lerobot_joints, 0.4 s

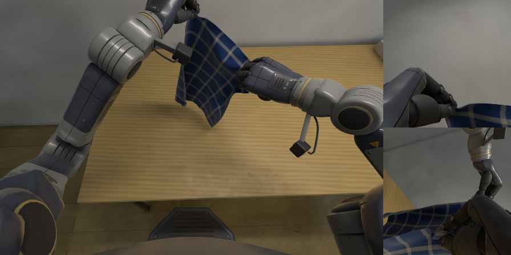R joints 86 60 -87 131 -99 39 131, 433 -131 1117, 69 21 -69, 16 89 43, 0, tips 14 43 124, 21 50 126, 5 48 126, -12 47 121, -27 48 109. L joints 24 48 -51 115 13 -53 34, 556 -3 1227, 66 -43 -61, -58 21 -78, 0, tips 15 -45 125, 22 -54 127, 4 -48 126, -12 -47 122, -28 -49 109. Torso joints 634. Base. Head 0 60. Camera 99 -1 1478, 50 0 -87, 0 -100 0
{"right_j1.pos": 86.3, "right_j2.pos": 59.9, "right_j3.pos": -86.6, "right_j4.pos": 130.6, "right_j5.pos": -99.5, "right_j6.pos": 39.0, "right_j7.pos": 130.5, "right_grip.pos": 0, "right_thumb_x.pos": 14.4, "right_thumb_y.pos": 43.2, "right_thumb_z.pos": 124.0, "right_index_x.pos": 21.2, "right_index_y.pos": 50.3, "right_index_z.pos": 125.6, "right_middle_x.pos": 5.0, "right_middle_y.pos": 48.4, "right_middle_z.pos": 126.5, "right_ring_x.pos": -12.4, "right_ring_y.pos": 47.3, "right_ring_z.pos": 121.4, "right_little_x.pos": -27.0, "right_little_y.pos": 47.6, "right_little_z.pos": 108.8, "left_j1.pos": 24.0, "left_j2.pos": 47.9, "left_j3.pos": -51.2, "left_j4.pos": 114.6, "left_j5.pos": 13.2, "left_j6.pos": -53.4, "left_j7.pos": 34.4, "left_grip.pos": 0, "left_thumb_x.pos": 14.6, "left_thumb_y.pos": -44.6, "left_thumb_z.pos": 125.1, "left_index_x.pos": 22.1, "left_index_y.pos": -53.7, "left_index_z.pos": 126.6, "left_middle_x.pos": 4.2, "left_middle_y.pos": -48.4, "left_middle_z.pos": 126.2, "left_ring_x.pos": -12.4, "left_ring_y.pos": -46.8, "left_ring_z.pos": 121.9, "left_little_x.pos": -27.6, "left_little_y.pos": -48.7, "left_little_z.pos": 109.2, "t1.pos": 634.4, "forward.pos": 0.0, "left.pos": 0.0, "turn_left.pos": 0.0, "pan.pos": 0.0, "tilt.pos": 60.2}

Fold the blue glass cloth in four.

{"right_j1.pos": 88.2, "right_j2.pos": 60.0, "right_j3.pos": -80.9, "right_j4.pos": 126.4, "right_j5.pos": -74.8, "right_j6.pos": 45.0, "right_j7.pos": 118.5, "right_grip.pos": 0, "right_thumb_x.pos": 20.4, "right_thumb_y.pos": 80.2, "right_thumb_z.pos": 102.3, "right_index_x.pos": 18.7, "right_index_y.pos": 26.8, "right_index_z.pos": 113.8, "right_middle_x.pos": 4.9, "right_middle_y.pos": 36.4, "right_middle_z.pos": 119.2, "right_ring_x.pos": -12.2, "right_ring_y.pos": 47.0, "right_ring_z.pos": 122.0, "right_little_x.pos": -27.3, "right_little_y.pos": 47.5, "right_little_z.pos": 108.2, "left_j1.pos": 31.5, "left_j2.pos": 48.6, "left_j3.pos": -53.4, "left_j4.pos": 113.8, "left_j5.pos": 28.0, "left_j6.pos": -46.4, "left_j7.pos": 26.4, "left_grip.pos": 0, "left_thumb_x.pos": 20.7, "left_thumb_y.pos": -87.0, "left_thumb_z.pos": 101.3, "left_index_x.pos": 18.6, "left_index_y.pos": -29.0, "left_index_z.pos": 114.5, "left_middle_x.pos": 5.1, "left_middle_y.pos": -36.3, "left_middle_z.pos": 119.0, "left_ring_x.pos": -12.4, "left_ring_y.pos": -47.5, "left_ring_z.pos": 121.9, "left_little_x.pos": -27.5, "left_little_y.pos": -49.5, "left_little_z.pos": 109.1, "t1.pos": 634.1, "forward.pos": 0.0, "left.pos": 0.1, "turn_left.pos": 0.0, "pan.pos": -0.1, "tilt.pos": 60.2}
